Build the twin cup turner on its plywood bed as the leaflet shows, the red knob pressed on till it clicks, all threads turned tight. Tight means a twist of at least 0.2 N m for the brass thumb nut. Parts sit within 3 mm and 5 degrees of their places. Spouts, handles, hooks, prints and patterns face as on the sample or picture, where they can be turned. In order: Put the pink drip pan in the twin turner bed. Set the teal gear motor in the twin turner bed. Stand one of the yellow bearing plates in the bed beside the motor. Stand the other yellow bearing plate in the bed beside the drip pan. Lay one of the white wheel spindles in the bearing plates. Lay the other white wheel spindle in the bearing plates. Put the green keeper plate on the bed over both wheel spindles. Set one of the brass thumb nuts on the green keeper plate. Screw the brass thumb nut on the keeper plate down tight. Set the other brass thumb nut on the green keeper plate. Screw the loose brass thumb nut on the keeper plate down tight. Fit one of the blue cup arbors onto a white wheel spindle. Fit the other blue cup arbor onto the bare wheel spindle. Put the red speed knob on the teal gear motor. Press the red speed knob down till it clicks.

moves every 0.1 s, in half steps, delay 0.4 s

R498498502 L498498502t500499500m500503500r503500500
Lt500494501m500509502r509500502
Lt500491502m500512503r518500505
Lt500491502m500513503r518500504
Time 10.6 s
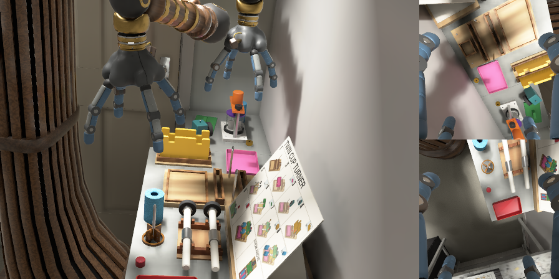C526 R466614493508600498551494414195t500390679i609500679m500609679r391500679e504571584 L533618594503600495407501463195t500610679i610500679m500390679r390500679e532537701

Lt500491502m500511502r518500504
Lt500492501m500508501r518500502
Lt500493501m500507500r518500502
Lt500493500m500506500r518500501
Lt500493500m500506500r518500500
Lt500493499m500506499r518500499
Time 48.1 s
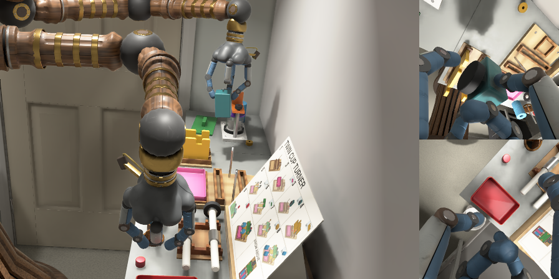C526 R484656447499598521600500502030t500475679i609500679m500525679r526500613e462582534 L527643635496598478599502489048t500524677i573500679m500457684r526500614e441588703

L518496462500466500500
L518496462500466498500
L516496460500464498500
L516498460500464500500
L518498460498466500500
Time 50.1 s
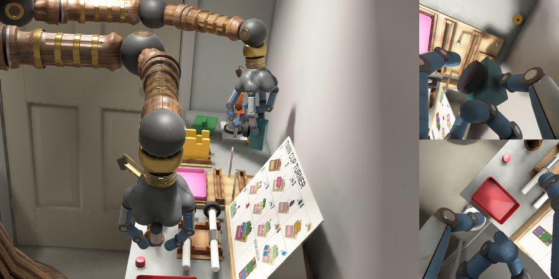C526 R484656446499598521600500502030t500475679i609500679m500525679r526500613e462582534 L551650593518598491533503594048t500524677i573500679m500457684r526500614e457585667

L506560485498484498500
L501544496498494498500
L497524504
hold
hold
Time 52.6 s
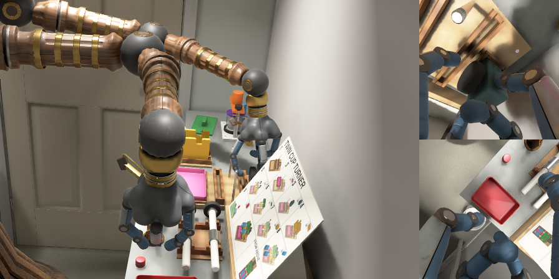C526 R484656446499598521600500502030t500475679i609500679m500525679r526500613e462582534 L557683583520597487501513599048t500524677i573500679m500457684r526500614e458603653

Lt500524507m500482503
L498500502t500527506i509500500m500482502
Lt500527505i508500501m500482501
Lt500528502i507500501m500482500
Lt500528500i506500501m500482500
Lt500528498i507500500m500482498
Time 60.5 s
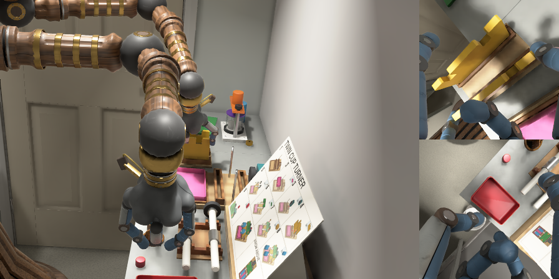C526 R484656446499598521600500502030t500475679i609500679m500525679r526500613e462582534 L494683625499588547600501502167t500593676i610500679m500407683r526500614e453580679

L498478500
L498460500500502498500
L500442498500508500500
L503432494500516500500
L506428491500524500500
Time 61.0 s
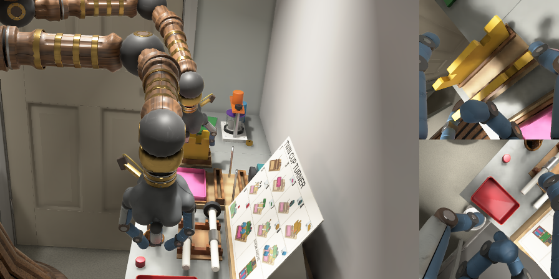C526 R484656446499598521600500502030t500475679i609500679m500525679r526500613e462582533 L494682625499588547600500501168t500594680i610500679m500406683r526500614e453578679

L508426489500530500500
L510428489502534500500
L512430488502534500500
L515436484500534500500
L517442480500534500500
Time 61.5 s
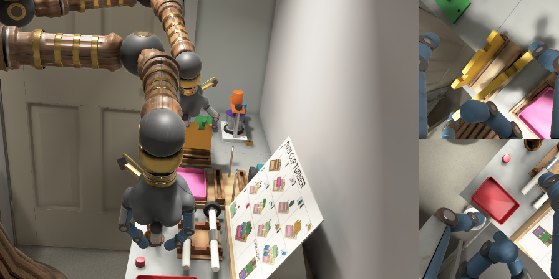C526 R484656446499598521600500502030t500475679i609500679m500525679r526500613e462582533 L496664623508589546599500483168t500594680i610500679m500406683r526500614e451566681

L522450479500534500500
L526456474500534500500
L531464471500534500500
L534470467500534500500
L536476465500534500500
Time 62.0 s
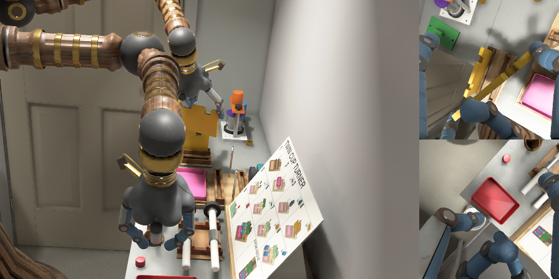C526 R484656446499598521600500502030t500475679i609500679m500525679r526500613e462582533 L501648618521588542589500454168t500594680i610500679m500406683r526500614e448556681

L540482464500534500500
L543486460498534500500
L545488459498534498500
L545492457500536498500
L548496455500536498500
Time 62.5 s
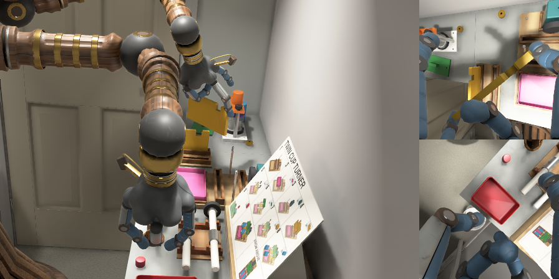C526 R484656446499598521600500502030t500475679i609500679m500525679r526500613e462582534 L513640608534588532566502425168t500594680i610500679m500406683r526500614e448551678

L550498453498534498500
L550498453498534500500
L550504453498534500500
L550512455498534498500
L547530457498534498500
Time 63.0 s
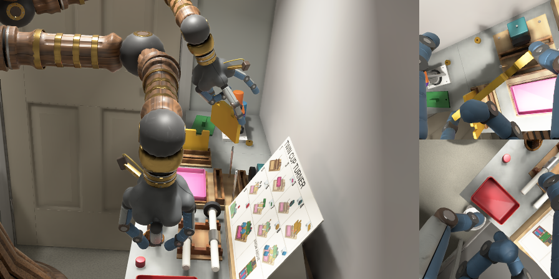C526 R484656446499598521600500502030t500475679i609500679m500525679r526500613e462582534 L526639596542588521541502409168t500594680i610500679m500406683r526500614e450553674

L545550461498532498500
L528574474498520498500
L510590489498510498500
L500592498
L496584501
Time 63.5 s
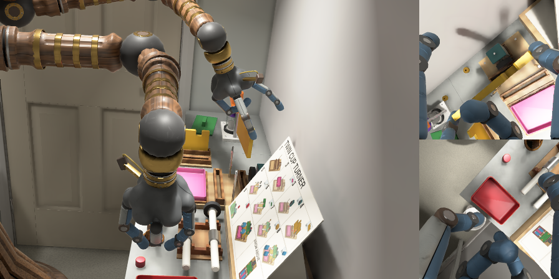C526 R484656446499598521600500502030t500475679i609500679m500525679r526500613e462582534 L541646581546589505506502400168t500594680i610500679m500406683r526500614e455563666

L495566503
L495548503
L495524503
hold
L498496502
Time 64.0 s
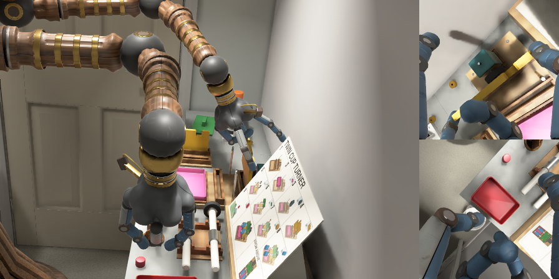C526 R484656446499598521600500502030t500475679i609500679m500525679r526500613e462582534 L543669579547588502502501400168t500594680i610500679m500406683r526500614e458577663

hold
hold
L498502502
L497506504
L497508504
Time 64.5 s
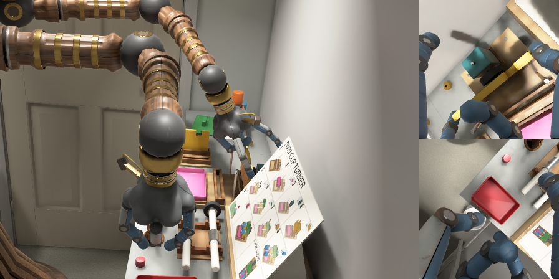C526 R484656446499598521600500502030t500475679i609500679m500525679r526500613e462582534 L543672579547588502502501400168t500594680i610500679m500406683r526500614e458579663

L498508502498500500500
L498508502
L497508504
L497508504
L498508502498500498500
L496508501
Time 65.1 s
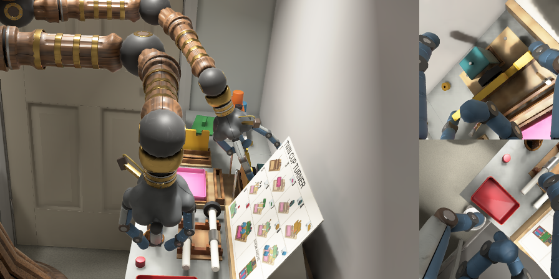C526 R484656446499598521600500502030t500475679i609500679m500525679r526500613e462582534 L543675579547588502502501400168t500594680i610500679m500406683r526500614e458580663

L496508501
L498508502
L498508502
L498508502
L498508502
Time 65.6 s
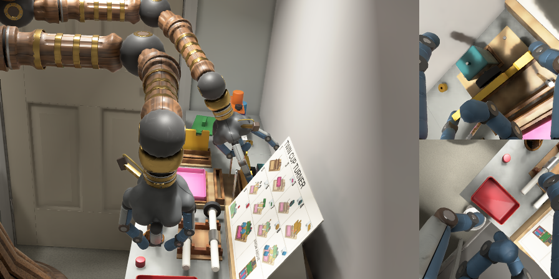C526 R484656446499598521600500502030t500475679i609500679m500525679r526500613e462582534 L543678580547588501502500400168t500594680i610500679m500406683r526500614e458582664

L498508502
L495506503
L495504503
hold
L500498502
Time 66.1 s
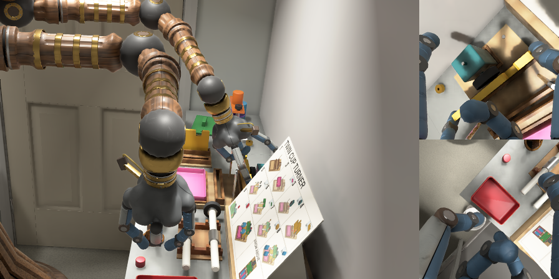C526 R484656446499598521600500502030t500475679i609500679m500525679r526500613e462582534 L543681580548588501502500400168t500594680i610500679m500406683r526500614e458584663

hold
hold
hold
hold
hold
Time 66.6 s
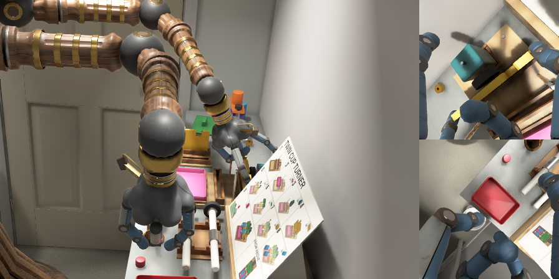C526 R484656446499598521600500502030t500475679i609500679m500525679r526500613e462582533 L543681580548588501502500400168t500594680i610500679m501406683r526500614e458584663

L497502504
L495506503
L495510503498500500500
L497512504
L497512504498500500500
L500498502500500500500
hold
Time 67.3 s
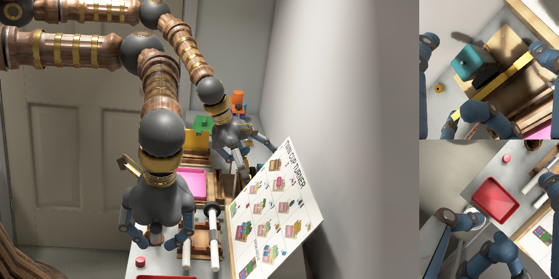C526 R484656446499598521600500502030t500475679i609500679m500525679r526500613e462582533 L543681580548588501502500400168t500594680i610500679m502406683r526500614e458584663

hold
hold
hold
hold
L500490502
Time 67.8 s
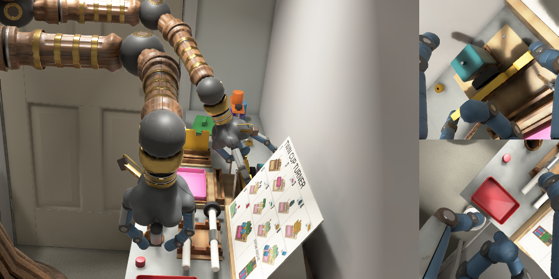C526 R484656446499598521600500502030t500475679i609500679m500525679r526500613e462582533 L543681580548588501503500400168t500594680i610500679m502406683r526500614e458584663

L498480502
L498474502
L498474502500500500500
L498482502
hold
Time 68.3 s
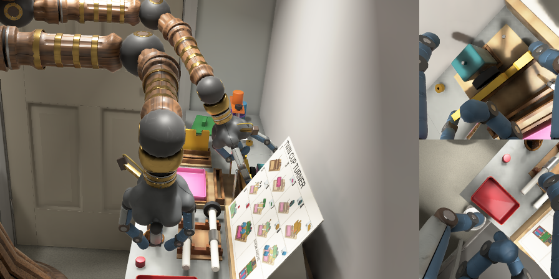C526 R484656446499598521600500502030t500475679i609500679m500525679r526500613e462582534 L543680580548588501503500400168t500594680i610500679m500406683r526500614e458583664

hold
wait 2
L496498501
L496504501
L495508503
L497508504
